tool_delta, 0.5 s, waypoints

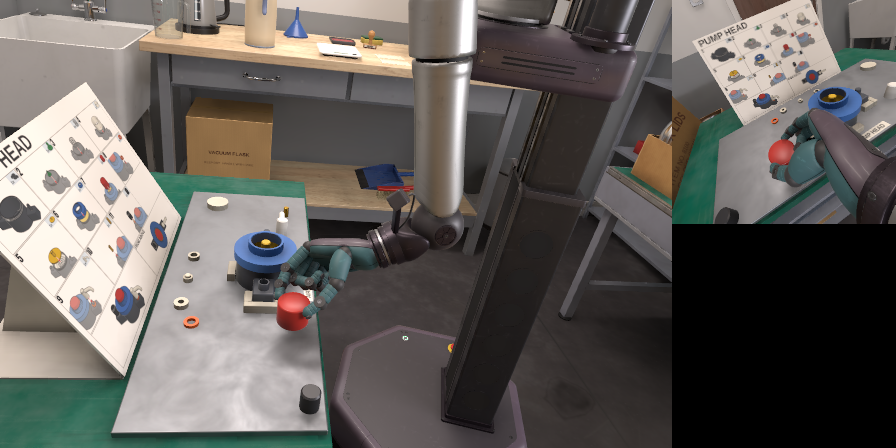R -6 438 545, -49 58 -65, -80 0 60, 24, tips 15 19 124, 15 73 125, 6 44 68, -10 40 60, -21 40 54. Camera 512, 6 49 87, 99 -12 0

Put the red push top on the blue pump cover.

R515593421513500491485t501518496i502482496m500500496r500501497l500502497
